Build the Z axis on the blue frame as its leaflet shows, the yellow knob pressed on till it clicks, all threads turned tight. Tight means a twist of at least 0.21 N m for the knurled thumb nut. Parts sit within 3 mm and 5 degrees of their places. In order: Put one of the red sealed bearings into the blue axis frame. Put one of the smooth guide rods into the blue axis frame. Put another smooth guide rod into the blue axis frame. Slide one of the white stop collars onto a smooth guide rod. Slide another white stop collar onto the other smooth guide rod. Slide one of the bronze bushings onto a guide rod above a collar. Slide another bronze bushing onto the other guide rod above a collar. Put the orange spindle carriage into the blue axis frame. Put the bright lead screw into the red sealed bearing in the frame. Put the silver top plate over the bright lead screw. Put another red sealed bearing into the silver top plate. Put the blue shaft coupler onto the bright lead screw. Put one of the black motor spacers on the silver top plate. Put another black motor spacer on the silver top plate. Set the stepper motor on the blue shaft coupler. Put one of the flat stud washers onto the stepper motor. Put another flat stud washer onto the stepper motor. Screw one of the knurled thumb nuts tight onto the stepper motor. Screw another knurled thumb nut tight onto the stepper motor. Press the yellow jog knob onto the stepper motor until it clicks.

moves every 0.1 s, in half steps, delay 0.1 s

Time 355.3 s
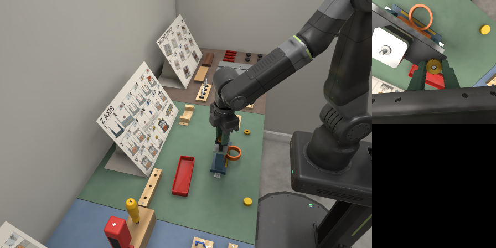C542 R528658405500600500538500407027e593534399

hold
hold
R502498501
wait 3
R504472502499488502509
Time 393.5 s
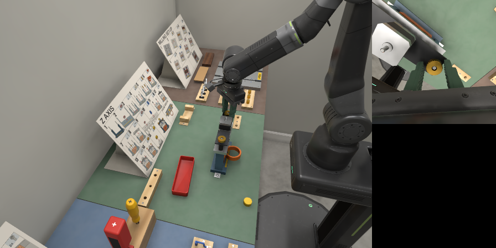C542 R538659440500600500454500589035e596533412

R500498500500502500465
hold
hold
hold
hold
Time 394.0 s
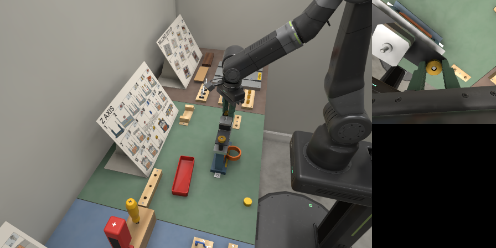C542 R538658440500600500454500589027e596533412

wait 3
R502500501500550500500
R502500501500600500500
R503500499500620500500
R503500499500620500500
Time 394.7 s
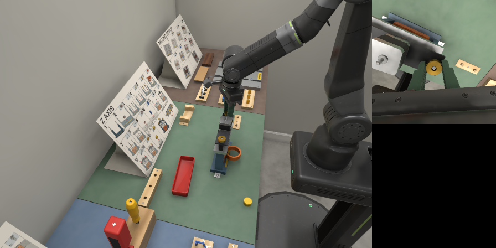C542 R538658440500600500488500599027e596533412

R503500499500622500500
R503500499500622500500
R503500499500622500500
R503500499500622500500
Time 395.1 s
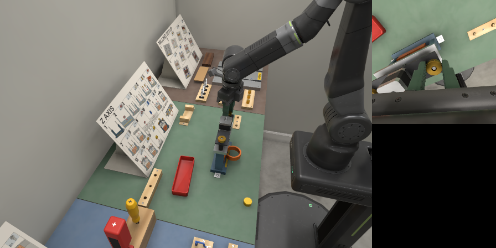C542 R538658440500600500570500572027e596533412

R503500499500622500500
R501500498500624500500
R501500498500624500500
R500500500500624500500
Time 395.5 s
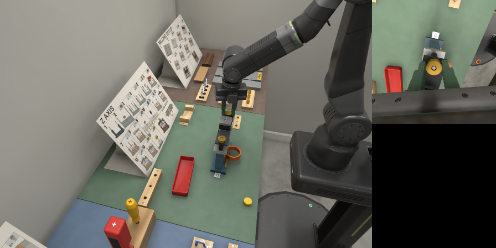C542 R538658440500600500600500491026e596533412

R502498501500624500500
R502498501500624500500
R503498499500624500500
R501500498500616500500
